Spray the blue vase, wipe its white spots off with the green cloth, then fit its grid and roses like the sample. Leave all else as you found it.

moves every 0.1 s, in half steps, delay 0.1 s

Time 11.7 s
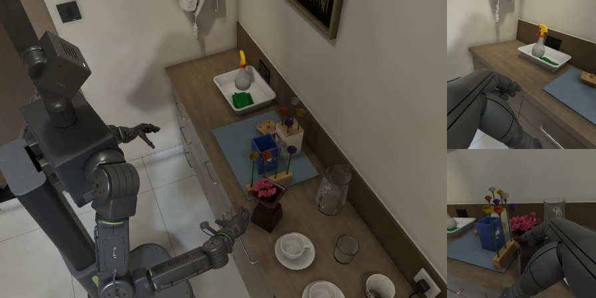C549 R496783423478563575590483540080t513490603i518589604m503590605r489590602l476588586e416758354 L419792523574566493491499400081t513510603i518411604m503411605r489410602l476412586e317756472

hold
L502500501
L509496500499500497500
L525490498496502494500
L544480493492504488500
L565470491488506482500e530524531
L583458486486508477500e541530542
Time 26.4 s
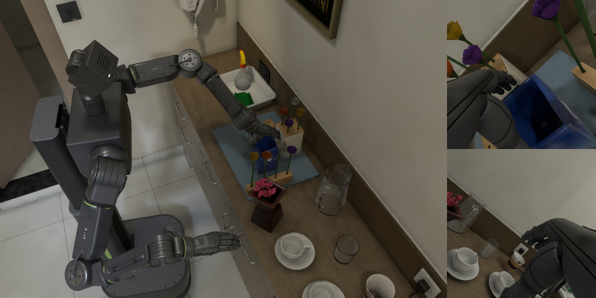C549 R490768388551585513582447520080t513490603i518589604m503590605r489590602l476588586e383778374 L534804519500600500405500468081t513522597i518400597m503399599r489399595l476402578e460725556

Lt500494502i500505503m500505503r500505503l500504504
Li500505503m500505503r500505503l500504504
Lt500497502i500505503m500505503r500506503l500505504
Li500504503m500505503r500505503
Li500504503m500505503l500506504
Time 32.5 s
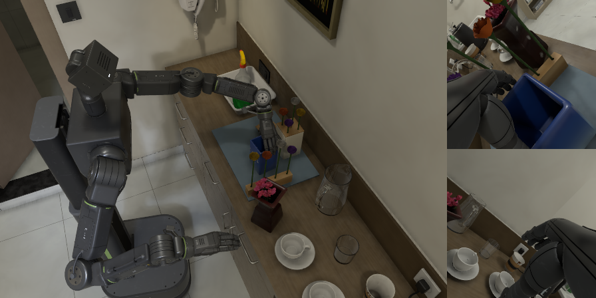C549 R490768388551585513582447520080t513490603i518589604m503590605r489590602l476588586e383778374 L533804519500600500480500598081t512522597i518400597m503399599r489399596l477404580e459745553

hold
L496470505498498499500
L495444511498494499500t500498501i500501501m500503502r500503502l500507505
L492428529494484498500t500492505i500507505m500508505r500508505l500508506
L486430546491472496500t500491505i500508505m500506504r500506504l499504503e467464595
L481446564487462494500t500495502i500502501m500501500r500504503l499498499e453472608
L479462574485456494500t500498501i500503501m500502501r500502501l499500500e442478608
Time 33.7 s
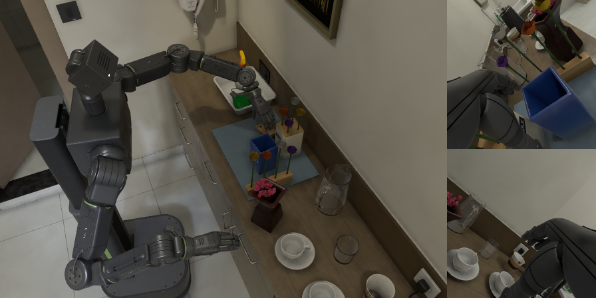C549 R490768388551585513582447520080t513490603i518589604m503590605r489590602l476588586e383778374 L529789537508599490444513582081t512506604i518411604m503407603r490410602l476412586e445737584

L479484578485452494500t500494501i500504501m500501500e433484558
L479484578485452494500t500504499i500499500m500501501l500499500e436480553
L477486577485452494500i500499500m500502501r500501500l500500501e438482547
L477488577485452494500i500497499m500501501r499500500e438480543
L478488576486452492500t500504499r499500500l500501500e445476537
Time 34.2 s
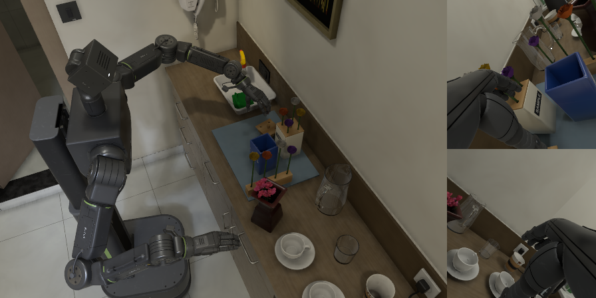C549 R490768388551585513582447520080t513490603i518589604m503590605r489590602l476588586e383778374 L526786553517597484421523557081t513506605i518411604m503410605r490410602l476411585e431734596

L480488576486454492500r500499500
L478488576485454494500
L478490576483452493500
L478492576483452493500
L478494576483452493500
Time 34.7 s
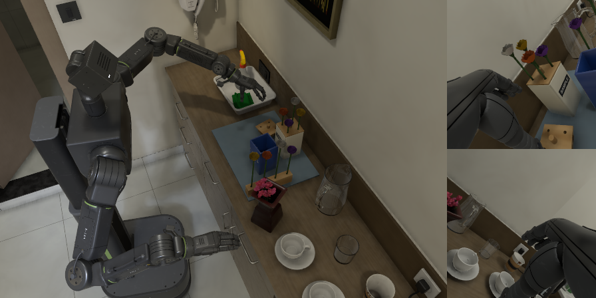C549 R490768388551585513582447520080t513490603i518589604m503590605r489590602l476588586e384779374 L522784568527594481409531526081t513510603i517414605m503411605r489409602l477415587e420730603

L479494574485452494500
L478494576485452494500
L480494576486452492500
L479494578486450492500
L480496576486450492500
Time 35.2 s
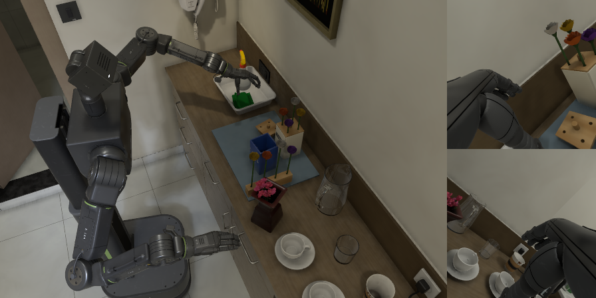C549 R490768388551585513582447521080t513490603i518589604m503590605r489590602l476588586e384779374 L519783583537591482407536491081t513510603i517414605m503411605r489409602l477415587e410732607

L480496576486450492500
L478496576486452492500
L478498576486452492500
L478500576486452492500
L481502574486452492500
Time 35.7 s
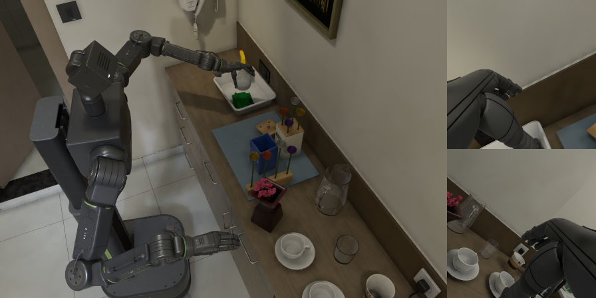C549 R490768388551585513582447521080t513490603i518589604m503590605r489590602l476588586e384779374 L515782599547587488418538457081t513510603i517414605m503411605r489409602l477415587e403737608

L481502574485450494500
L481504574485450494500e496500500
L479504574485450494500
L480506572486452492500
L479506574486452492500
